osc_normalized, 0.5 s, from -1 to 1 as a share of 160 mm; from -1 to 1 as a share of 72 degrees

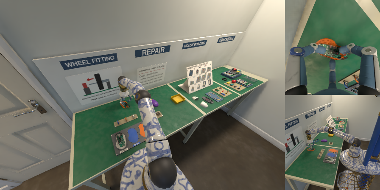R 697 -51 883, 0 1 -100, -99 -10 0, 39, tips 0 -27 132, 24 13 132, -24 14 133. Base. Camera 15 112 1563, 67 -35 -66, -46 -89 0

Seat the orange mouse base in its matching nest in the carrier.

[-0.007, 0.017, -0.148, 0.000, 0.000, 0.043, 0.45, 0.000, 0.000, 0.000, 0.000, 0.000, 0.000, 0.000, 0.000, 0.000, 0.000, 0.000, 0.000]
